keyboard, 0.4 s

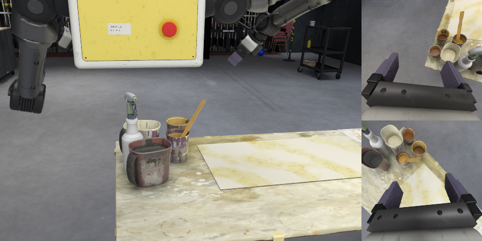R 227 193 1241, -51 74 43, 43 -21 88, 94. L -403 175 1317, 69 50 53, 39 36 -85, 94. Base. Camera 665, 1 35 94, 100 -2 0

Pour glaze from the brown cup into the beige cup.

R> r35 L> r35
